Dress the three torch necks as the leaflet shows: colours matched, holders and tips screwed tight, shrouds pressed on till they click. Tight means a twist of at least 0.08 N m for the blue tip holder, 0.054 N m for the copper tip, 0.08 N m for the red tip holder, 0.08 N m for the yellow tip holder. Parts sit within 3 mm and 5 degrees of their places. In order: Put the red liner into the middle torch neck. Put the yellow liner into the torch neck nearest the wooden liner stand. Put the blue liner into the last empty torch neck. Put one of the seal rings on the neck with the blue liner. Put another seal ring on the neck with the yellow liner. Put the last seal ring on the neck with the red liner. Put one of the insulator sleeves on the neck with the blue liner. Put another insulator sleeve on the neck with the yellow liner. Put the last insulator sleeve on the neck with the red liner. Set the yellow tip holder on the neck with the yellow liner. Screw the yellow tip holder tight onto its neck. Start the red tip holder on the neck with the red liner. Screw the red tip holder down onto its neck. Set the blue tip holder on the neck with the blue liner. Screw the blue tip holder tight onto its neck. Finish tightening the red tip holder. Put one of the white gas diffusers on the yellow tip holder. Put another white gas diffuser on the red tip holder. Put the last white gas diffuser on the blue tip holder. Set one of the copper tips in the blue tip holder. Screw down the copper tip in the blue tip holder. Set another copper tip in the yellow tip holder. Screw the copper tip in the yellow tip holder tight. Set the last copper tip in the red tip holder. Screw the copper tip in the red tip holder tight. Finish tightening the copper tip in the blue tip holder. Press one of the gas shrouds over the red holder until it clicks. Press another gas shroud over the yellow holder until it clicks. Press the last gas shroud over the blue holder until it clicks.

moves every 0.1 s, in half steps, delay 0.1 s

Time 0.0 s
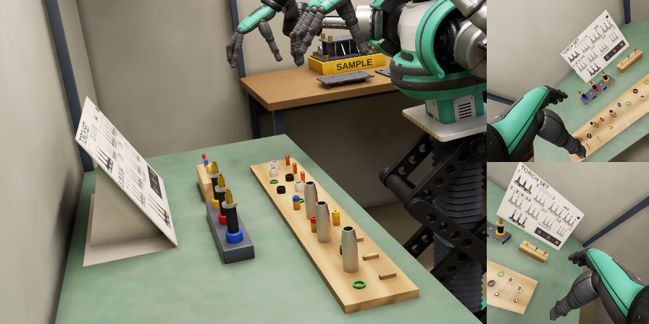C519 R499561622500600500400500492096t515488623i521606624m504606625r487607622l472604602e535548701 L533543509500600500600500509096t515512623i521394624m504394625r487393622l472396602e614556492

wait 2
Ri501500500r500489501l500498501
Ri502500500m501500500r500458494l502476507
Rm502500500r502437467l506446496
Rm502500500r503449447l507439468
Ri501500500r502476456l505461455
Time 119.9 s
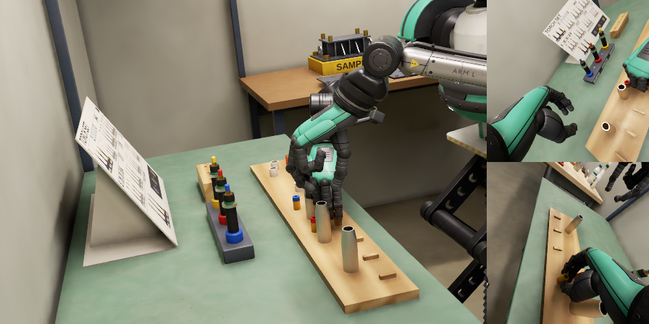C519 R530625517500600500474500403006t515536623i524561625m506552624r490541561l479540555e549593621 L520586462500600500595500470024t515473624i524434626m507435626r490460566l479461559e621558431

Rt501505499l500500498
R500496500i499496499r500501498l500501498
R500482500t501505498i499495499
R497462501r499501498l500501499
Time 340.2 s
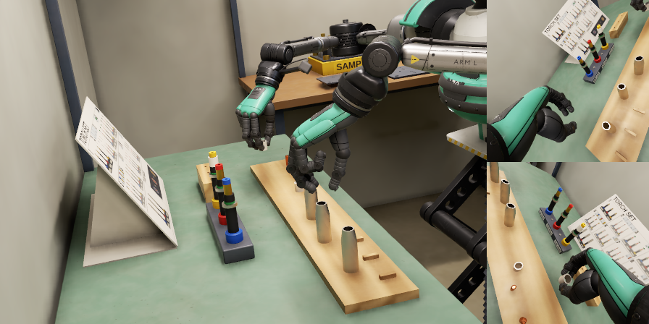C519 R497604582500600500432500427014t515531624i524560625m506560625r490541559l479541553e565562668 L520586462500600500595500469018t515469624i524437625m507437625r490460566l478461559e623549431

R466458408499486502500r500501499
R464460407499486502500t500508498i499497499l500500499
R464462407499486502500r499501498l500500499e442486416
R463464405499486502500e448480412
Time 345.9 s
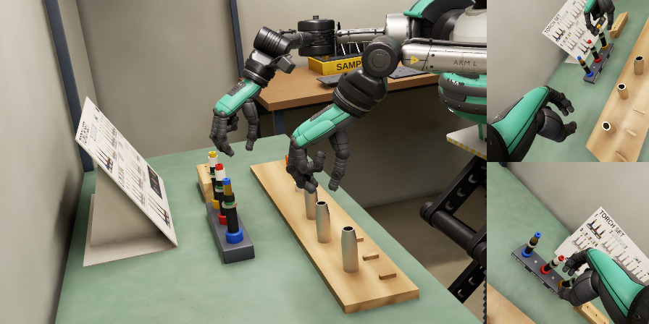C519 R487592539498600502408499462029t515525624i524569625m506569626r490540566l479539559e539552625 L520586462500600500595500469018t515469624i524437625m507437625r490460566l478461559e623549431

R573540573499472497500e538518604
R573544573499472497500
R572550570499472497500
R569560567500474496500
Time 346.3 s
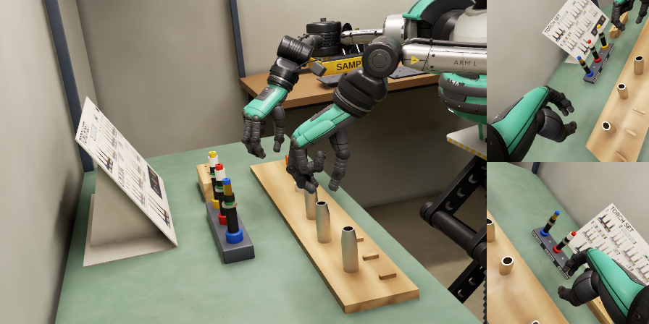C519 R502600554498600501417499444029t515525624i524569625m506569626r490540566l479539559e547557646 L520586462500600500595500469018t515469624i524437625m507437625r490460566l478461559e623549431

R561574559500480496500
R550582549499484497500
R534568534
R522546521
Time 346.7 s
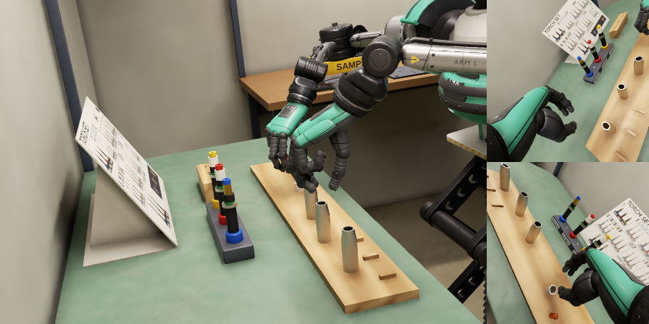C519 R514616565499600500426500433029t515525624i524569625m506569626r490540566l479539560e558562661 L520586462500600500595500469018t515469624i524437625m507437625r490460566l478461559e623549431

R512522509
R506508502
hold
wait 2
R500514500500498500500t500502500i500499500m500498499
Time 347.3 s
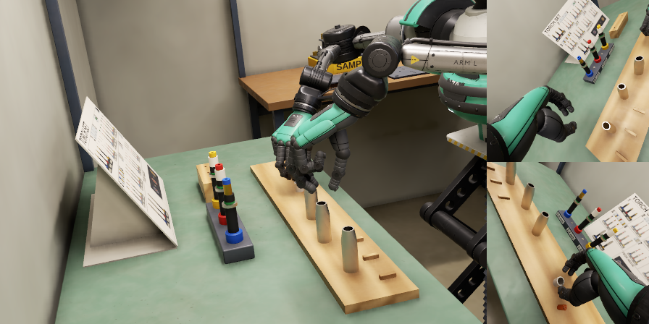C519 R516620567500600500426500433029t515525624i524569625m506569626r490540566l479539560e561564664 L520586462500600500595500469018t515469624i524437625m507437625r490460566l478461559e623549431

R500528500t500507499i500497500m500496499r500501498l500500499e499502497
R501534498t500502500i500499500m500498500r500501500l500499500
R499528497t500505499i500497499m500497499r500500499l500500499
R500522500t500502500i500496500m500496500r500500501l500500501
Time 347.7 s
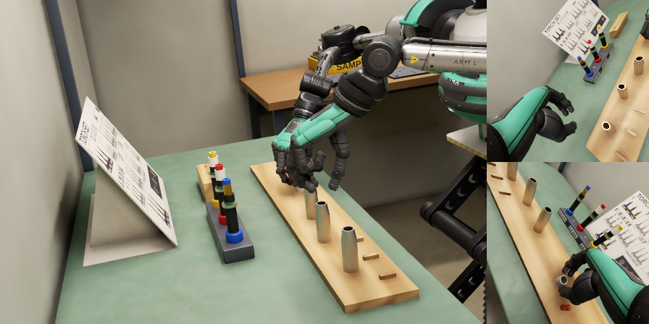C519 R516624567500600500426500432022t515529624i524567625m506566625r490541565l479539559e561565664 L520586462500600500595500469018t515469624i524437625m507437625r490460566l478461559e623549431

R499510502500500500500t500503500i500496500m500495500
Ri500497501r500500501
Rt500502500i500495500m500496500
Rt500498500i500495500m500501500
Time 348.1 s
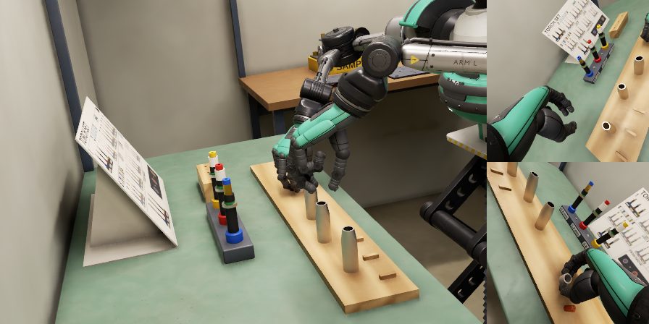C519 R516627567500600500426500432016t515531624i524563625m506562625r490540566l479539560e560566663 L520586462500600500595500469018t515469624i524437625m507437625r490460566l478461559e623549431

Rt500499500i500499500m500499500
Rt500505499i499499499m500498499r500500499l500500499
Rt501508498i499499499m500497499r500500497l501500497
Rt500505499m500499499
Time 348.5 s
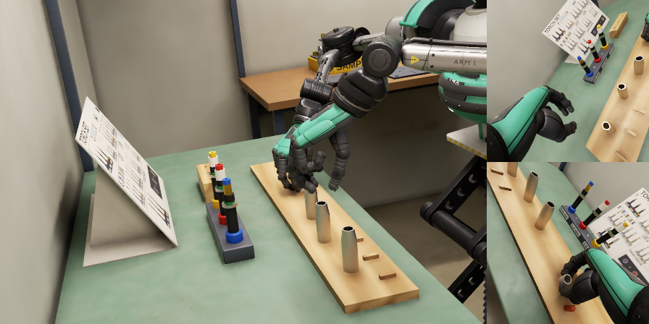C519 R516627567500600500426500432016t515530624i524561626m506561625r490540566l478539560e560566663 L520586462500600500595500469018t515469624i524437625m507437625r490460566l478461559e623549431

R500500500m500498499r500500497
R500498500t500505499i500497499m500497499r500500497l500500498
R500486500l500500498
R499466497r500500497l500500498
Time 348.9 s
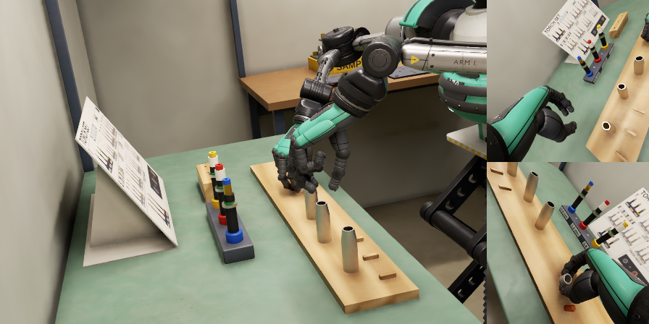C519 R516627567500600500426500432015t515531624i524561625m506561625r490540562l479539557e560566663 L520586462500600500595500469018t515469624i524437625m507437625r490460566l478461559e623549431

R495442490500498500500r500501498l500501498
R488424481500494500500t501506498r500501498
R479420464500492500500l500501498
R472426451501490498500i499497499r500501498
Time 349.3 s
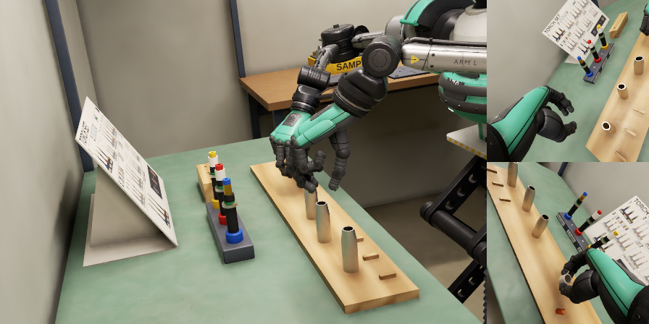C519 R515617565500600500428500431014t515532624i524561625m506561625r490541560l478540554e559563663 L520586462500600500595500469018t515469624i524437625m507437625r490460566l478461559e623549431

R464438437501488498500m500497499e453476444
R457446428500488500500t500506499l500501499e451476432
R454454423499488502500t500507499m500496499r499501499
R454458418499486502500t501508498i500496499
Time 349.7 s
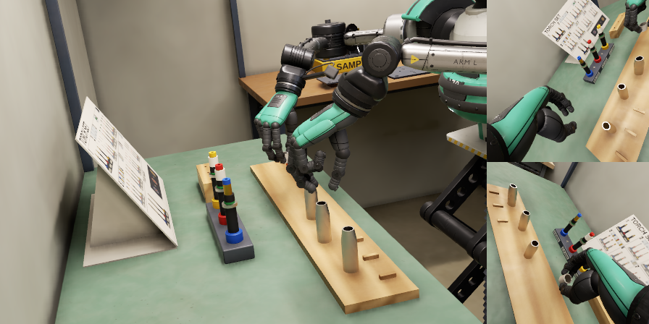C519 R507603553501600500434501425014t515532624i524561625m506561625r490542558l478541552e550558651 L520586462500600500595500469018t515469624i524437625m507437625r490460566l478461559e623549431

R452462418499486502500r500501499l500500499
R451462415499486502500r500501499
R449464414499488502500
R449464414499488502500
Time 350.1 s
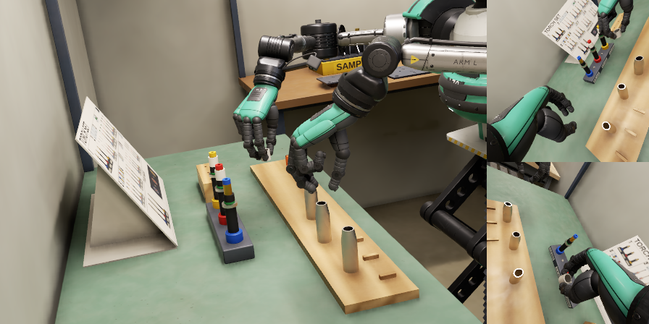C519 R497595535500600501441501419014t516532624i524561625m507561625r490543557l478541551e541556633 L520586462500600500595500469018t515469624i524437625m507437625r490460566l478461559e623549431

R449466414497486501500
R448472416497486501500
R451484420499488502500
R457496428499492502500
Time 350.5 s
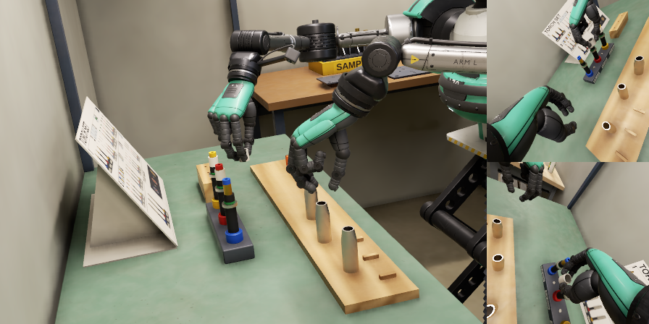C519 R486588517501600500450501413014t516532624i524561625m507561625r490543556l478541551e538554610 L520586462500600500595500469018t515469624i524437625m507437625r490460566l478461559e623549431

R467510447499496502500
R477520466499498504500
R487516484
hold
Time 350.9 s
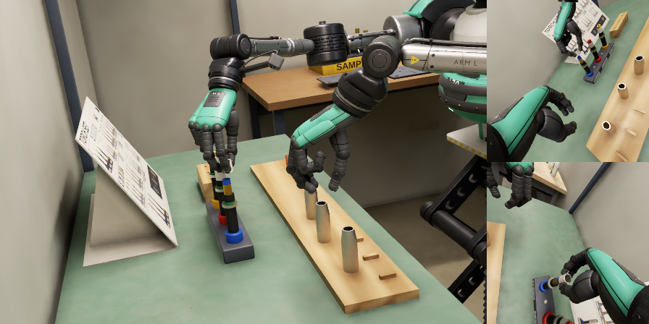C519 R479589505501600500454501411014t516532624i524561625m507561625r490543556l478541551e541553591 L520586462500600500595500469018t515469624i524437625m507437625r490460566l478461559e623549431

R497502501
hold
hold
hold
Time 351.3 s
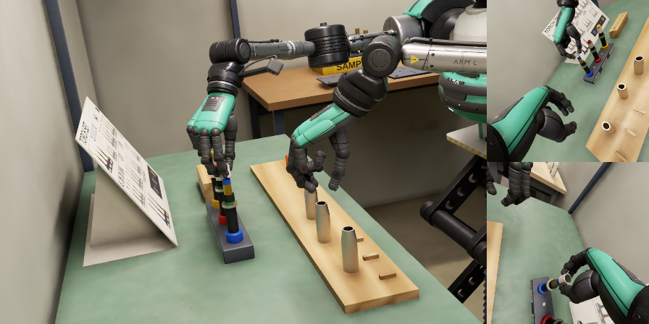C519 R479590505500600500454500411014t516532624i524561625m507561625r490543556l478541551e541554590 L520586462500600500595500469018t515469624i524437625m507437625r490460566l478461559e623549431

hold
Ri499496499m499495497r500500499
hold
R502500501499500502500
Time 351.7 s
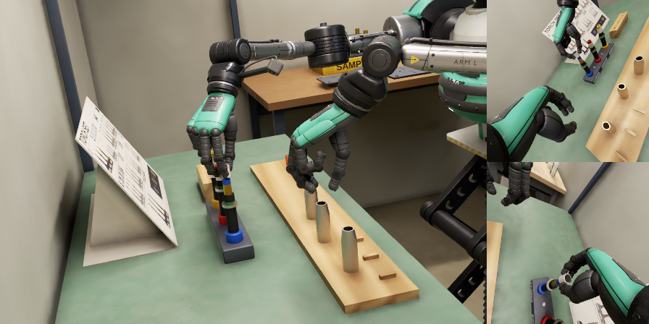C519 R479590505499600500454500411013t516532624i524561625m506561625r490543556l478541551e541554591 L520586462500600500595500469018t515469624i524437625m507437625r490460566l478461559e623549431

R503504503500500506500
R503508503499500508500m500497499e493498525
R504508501e494498515
R502504501499518502500
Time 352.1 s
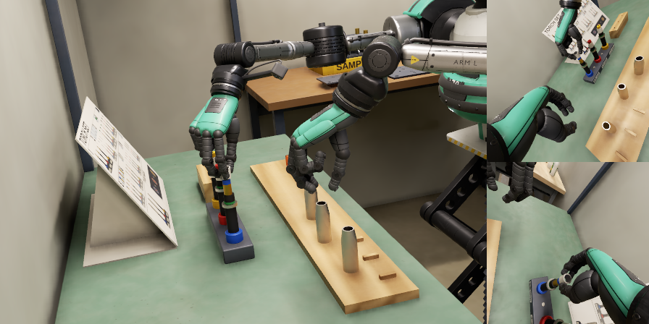C519 R479592505495600500454498411013t516532624i524561625m506560624r490543556l478541551e540554594 L520586462500600500595500469018t515469624i524437625m507437625r490460566l478461559e623549431

R500502500500548500500
R500502500502570501500
R501500498502580501500
R501500498500582500500
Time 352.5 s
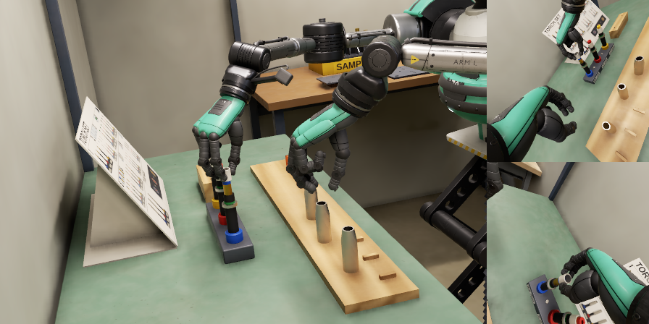C519 R479592505495600502426498433013t516532624i524561625m506561625r490543556l478541551e540552595 L520586462500600500595500469018t515469624i524437625m507437625r490460566l478461559e623549431

R501502498500580500500e518478447
R501502498500564500500
R501502498
R500502500500510500500
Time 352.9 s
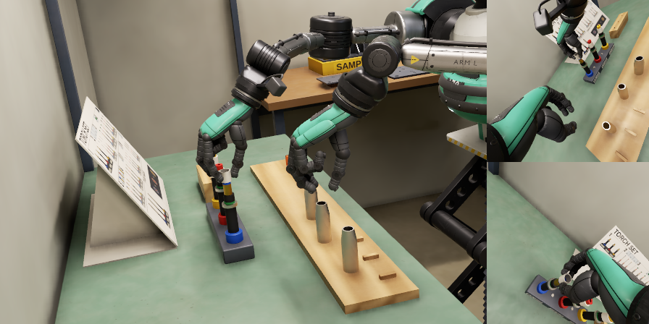C519 R479593504497600503403497477013t516532624i524561625m506561625r490543556l478541551e543548586 L520586462500600500595500469018t515469624i524437625m507437625r490460566l478461559e623549431

hold
hold
R502498501502498501500
Rt499507498
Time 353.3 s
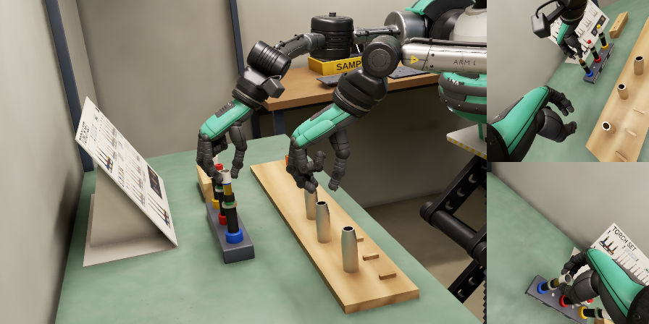C519 R479593505497600503402498479013t516532624i524561625m506561625r490543556l478541551e543548585 L520586462500600500595500469018t515469624i524437625m507437625r490460566l478461559e623549431

hold
R500508500
R500524500
R500532500
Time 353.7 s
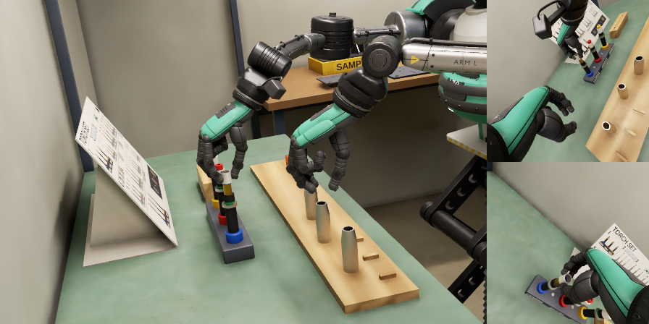C519 R479594505497600504402497478013t515532624i524561625m506561625r490543556l478541551e543548585 L520586462500600500595500469018t515469624i524437625m507437625r490460566l478461559e623549431

R500530500
R500520500498502499500t500504499i499498499m500498499
R500508500498508499500t500501500i500501500m500499500
R502500501500508500500t500499500m500501500
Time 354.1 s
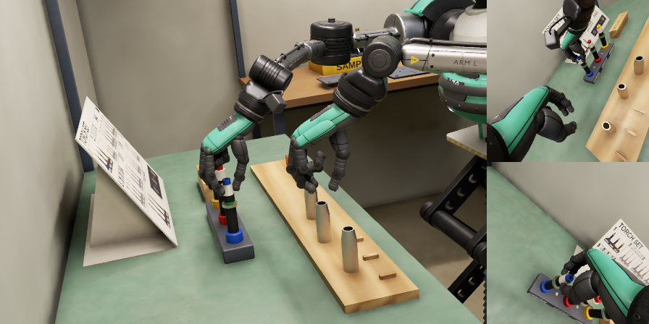C519 R479600505497600503402498479014t515532624i524561625m506561625r490543556l478541551e543551585 L520586462500600500595500469018t515469624i524437625m507437625r490460566l478461559e623549431

Rt500498500i500502500m500502500
Rt500498500i500502500m500503500
Rt500497500i500503500m500503500
Rt500496500i500506500m500505500r500499504l500500502
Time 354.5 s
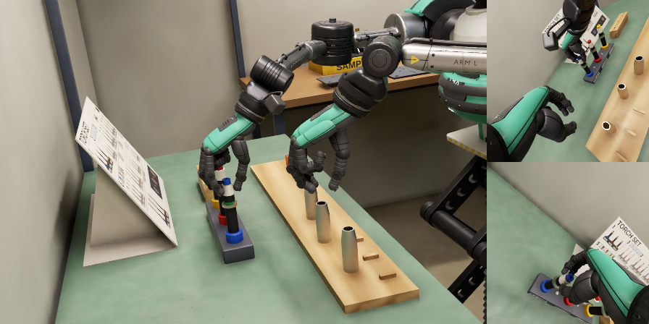C519 R479600505497600504402498482019t515530624i524563625m506564625r490543556l478541551e543551584 L520586462500600500595500469018t515469624i524437625m507437625r490460566l478461559e623549431

Rt500496500l500499503
R500498500m500503500r500498507l501497504
R500490500l501498505
R500474500r500500503l500500503
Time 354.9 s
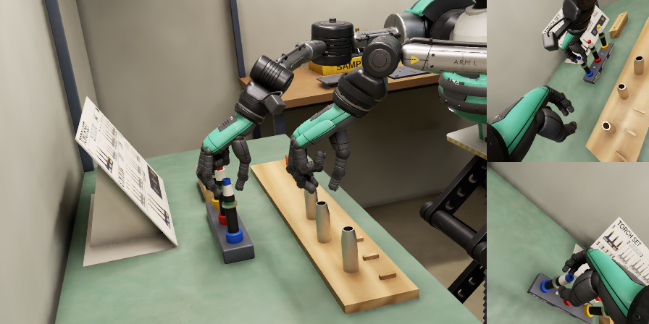C519 R479600505497600504402498482028t514526624i524569625m506568625r490541562l478539555e543551584 L520586462500600500595500469018t515469624i524437625m507437625r490460566l478461559e623549431

R501460503r500500502l500500503
R502452505r500500502
R507460515500496500500t501504500i500495500m500496500r500499503l501500502
R516478532501488498500
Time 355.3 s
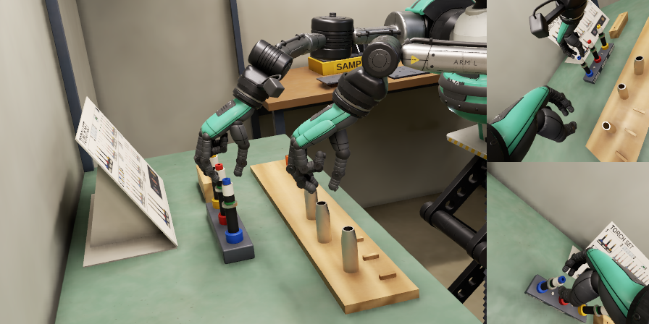C519 R479591505497600503402497482028t514525624i524569625m506568625r490541565l478539558e544548585 L520586462500600500595500469018t515469624i524437625m507437625r490460566l478461559e623549431

R528496556499482497500i500495500m500496500
R539508577499480497500t500501500i500499500m500499500
R547514590499480497500t500505499i499497499m500498499r500500498l500500499
R550518594499480497500t500499500i500499500m501500500r500500499l500500501
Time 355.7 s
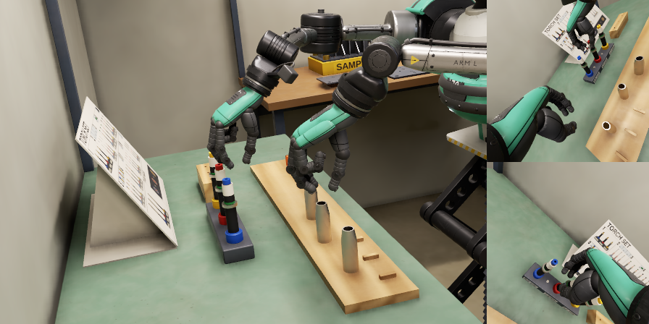C519 R486591518497600503405498470020t515529624i524564625m506564625r490540566l479539559e539547602 L520586462500600500595500469018t515469624i524437625m507437625r490460566l478461559e623549431

R552520594499480497500t500503500i500498500m500498500r500500499l500500499e506506620
R551522596500480496500t500505499i500497499m500497499r500500497l500500497
R551522596500478496500t500499500i499500500m500500501r500500501l501500500
R551524596500478496500t500498501i500502501m500501501l500500501
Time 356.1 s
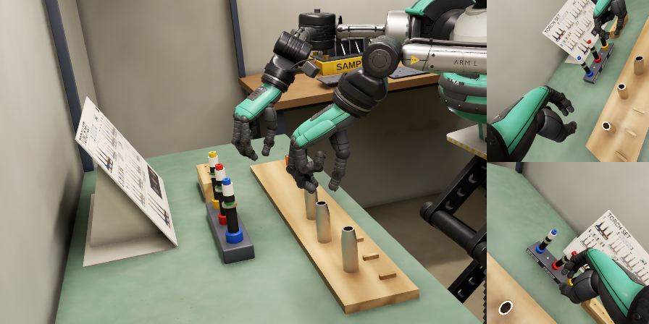C519 R497595537497600501410498456012t515534623i524560625m506561624r490540564l478539557e540549628 L520586462500600500595500469018t515469624i524437625m507437625r490460566l478461559e623549431

R551526596501480496500i500503501r500500502
R551530596501480496500l500500501e555514604
R552534594499480497500e565512599
R550540594499480497500
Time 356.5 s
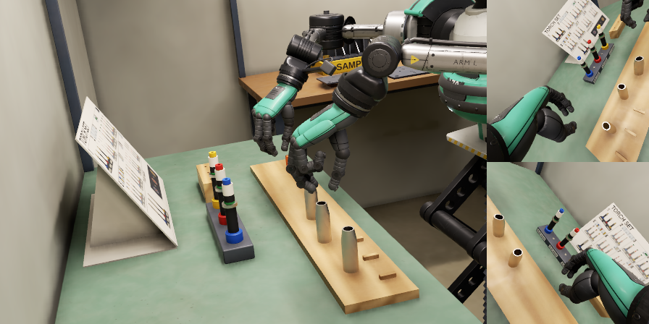C519 R507601557498600501418499443018t515530625i523563625m506563625r490540566l478539559e549552650 L520586462500600500595500469018t515469624i524437625m507437625r490460566l478461559e623549431

R548552589500482496500
R542566580500484496500
R534566564501488498500
R525554546
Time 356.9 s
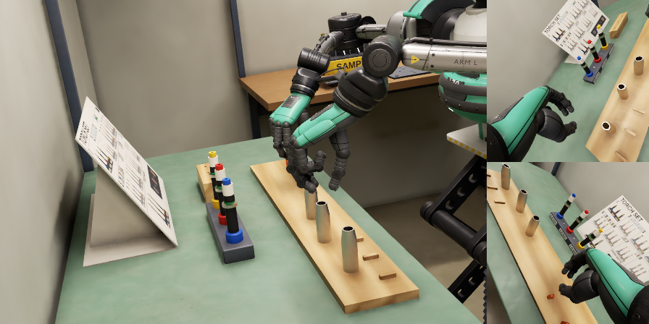C519 R517612575500600500425500434018t515530625i523563625m506563625r490540566l479539559e565557668 L520586462500600500595500469018t515469624i524437625m507437625r490460566l478461559e623549431

R516532525
R507516511
hold
hold
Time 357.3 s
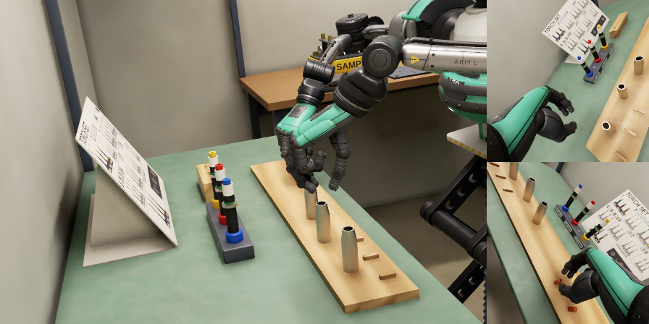C519 R520618579500600500426500433018t515530625i523563625m506563625r490540566l479539559e572559673 L520586462500600500595500469018t515469624i524437625m507437625r490460566l478461559e623549431

hold
hold
R502510501t500503499i500499499m500499499
R502524501t500508498i500497499m500497499r500500498l500500498
R502530501498500499500t500502500i500499500m500499500r500500501l501500500
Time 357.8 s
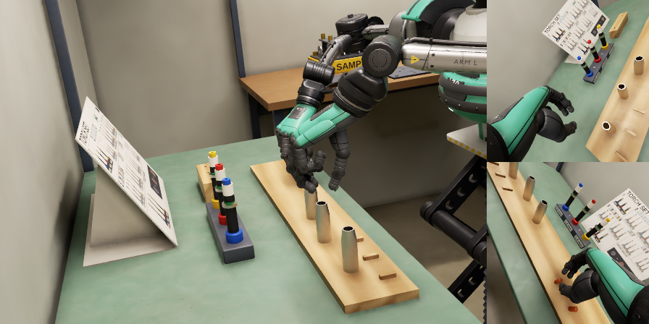C519 R520620580500600500426500433016t515532624i523563625m506562625r490540566l479539559e571559673 L520586462500600500595500469018t515469624i524437625m507437625r490460566l478461559e623549431

R500526500t500504499i500498500m500498499r500500499l500500499
R500518500t500503499m500498499r500500497l500500498
R500510500r500500497l500500497
R500504500i500499500r500500497
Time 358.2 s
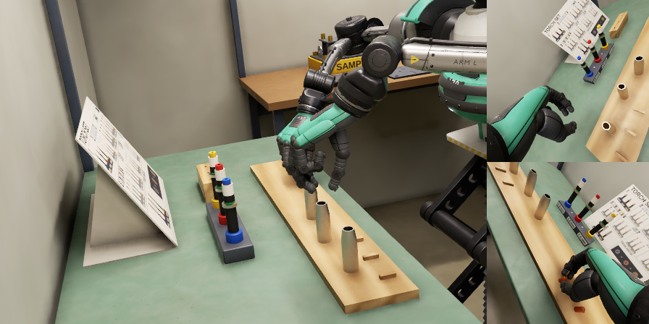C519 R520625579500600500426500433008t515537623i523560625m506560624r490540563l478539557e571560673 L520586462500600500595500469018t515469624i524437625m507437625r490460566l478461559e623549431

Rr500500497l501501498
Rt500496501i500501500m500502501r500500503l500500503
Rt500501500i500499499m500500501r500501503l500500502
Rt500499502i500497501m500498502r500500504l500499504
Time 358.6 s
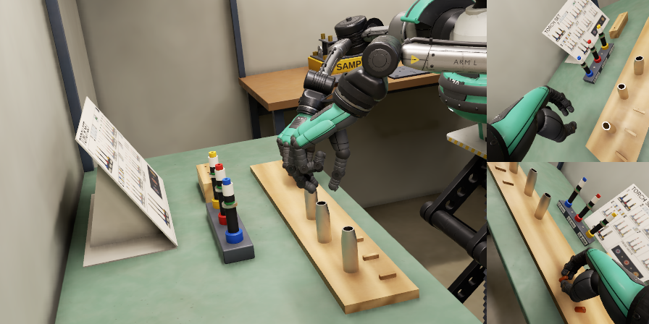C519 R520625580500600500426500433009t515536623i523560625m506560624r490540563l479539557e571561673 L520586462500600500595500469018t515469624i524437625m507437625r490460566l478461559e623549431

Ri500498501m500496501
Rt500501501i500497501m500495500
Rt500504500i500494499m500494499
Rt500505500i500494500m500494500
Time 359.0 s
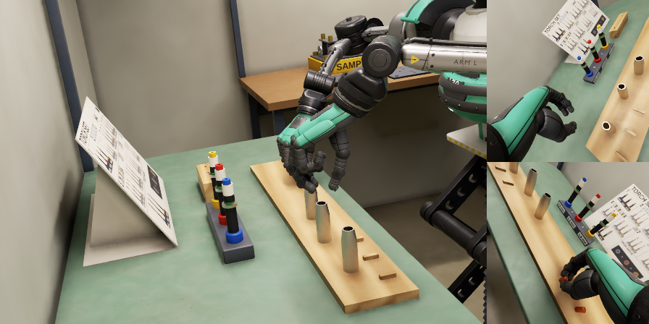C519 R520625579500600500426500433005t515537624i524558626m506556625r490540566l479539560e571561673 L520586462500600500595500469018t515469624i524437625m507437625r490460566l478461559e623549431

Rt500502499i500499499m500500499
Rt501506498i499498499m500499499r500501499l500501499
Rt501507497i499498498m500499498r500500497l501500497
Rt501507498i499496499m500497499
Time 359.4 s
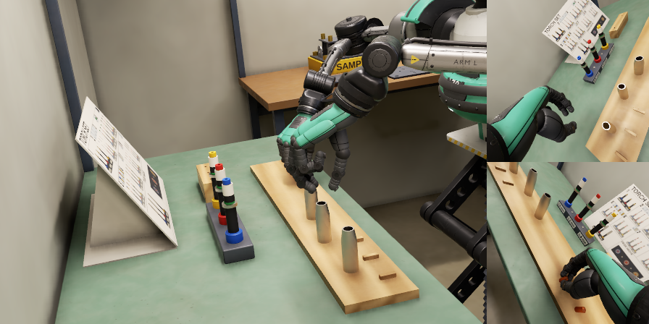C519 R520625579500600500426500433002t515538624i524556626m506554625r490540565l479539559e571561673 L520586462500600500595500469018t515469624i524437625m507437625r490460566l478461559e623549431

Ri499495499r500500497l501500497
Rr500500497l500500497
Ri499495498
R500496500r500501498l500501498
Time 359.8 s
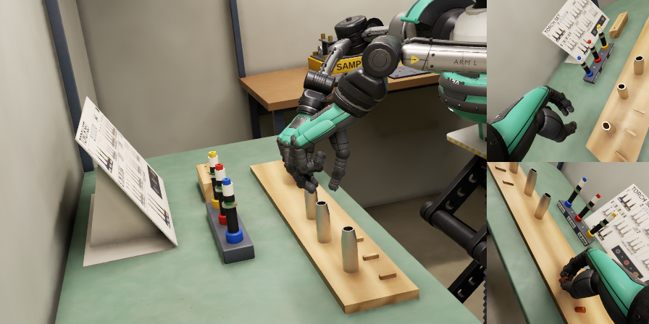C519 R520625579500600500426500433001t515539624i524556626m506554625r491540561l479539555e571561673 L520586462500600500595500469018t515469624i524437625m507437625r490460566l478461559e623549431

R500484500
R501466498
R497442492r499501498l500501499
R490422481
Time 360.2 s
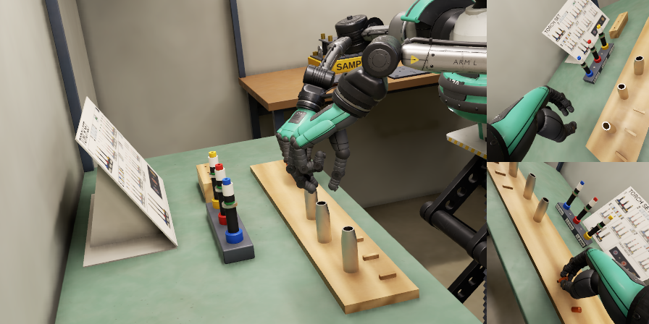C519 R520620579500600499426500433001t515539624i524556625m506553625r491541560l479540554e571560673 L520586462500600500595500469018t515469624i524437625m507437625r490460566l478461559e623549431

R482418463501498498500e464474476
R474426450e448472461
R465438435
R460448425
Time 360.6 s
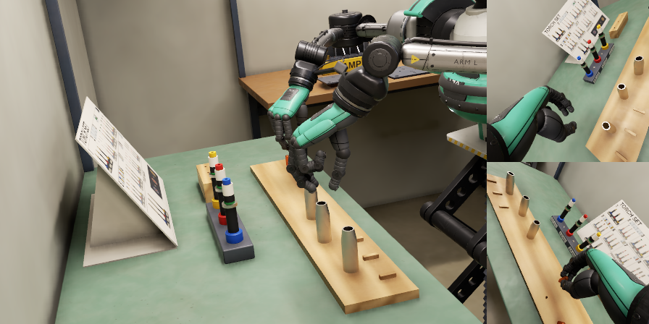C519 R515604571501600500426500432001t515539624i524556625m506553625r490541558l478541553e565555668 L520586462500600500595500469018t515469624i524437625m507437625r490460566l478461559e623549431

R456452417
R455458415
R455462415
R454466412e452476411
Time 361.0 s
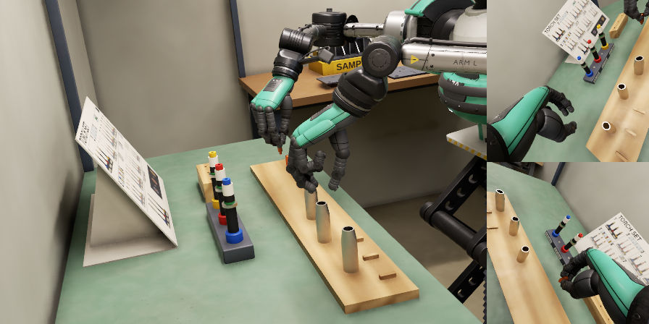C519 R506595554501600500427501432001t515539624i524556625m506553625r490541558l478541553e551551653 L520586462500600500595500469018t515469624i524437625m507437625r490460566l478461559e623549431

R452466411
R452466411
R452470411
R450470411
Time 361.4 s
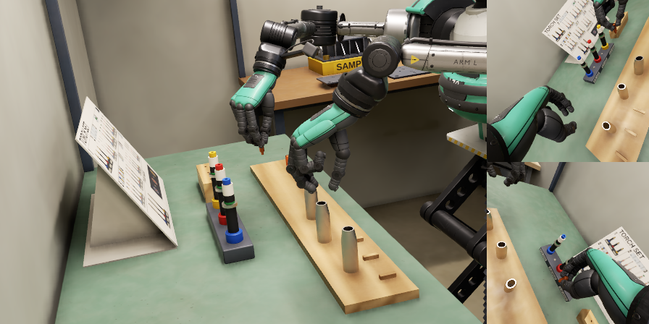C519 R496588535502600500427501432001t515539624i524556625m506553625r490541558l478541553e542547634 L520586462500600500595500469018t515469624i524437625m507437625r490460566l478461559e623549431

R450474411
R452476411
R455486415
R456498424
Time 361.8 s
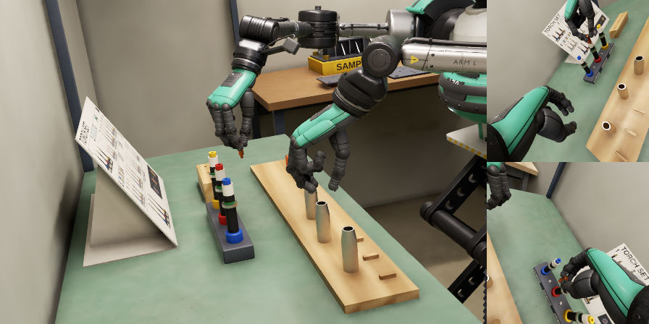C519 R486583516502600500427502432001t515539624i524556625m506553625r490541558l478541553e539546612 L520586462500600500595500469018t515469624i524437625m507437625r490460566l478461559e623549431

R466512442
R477520464
R487516484
hold
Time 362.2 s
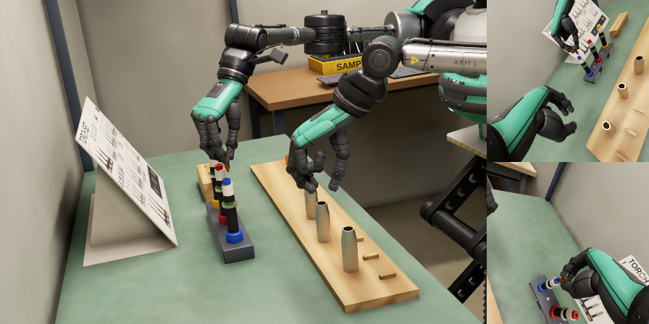C519 R480585505502600500427501432001t515539624i524556625m506553625r490541558l478541553e541547594 L520586462500600500595500469018t515469624i524437625m507437625r490460566l478461559e623549431

hold
R500500500
hold
hold
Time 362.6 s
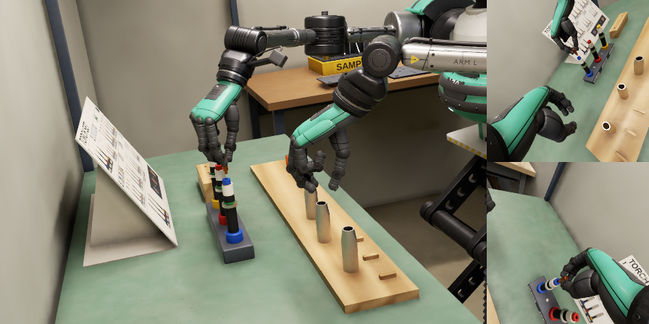C519 R479585505501600500426500432001t515539624i524556625m506553625r490541558l478541553e541547593 L520586462500600500595500469018t515469624i524437625m507437625r490460566l478461559e623549431

hold
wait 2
R499506502499500502500
R499514502497500503500e496502516
R499514502
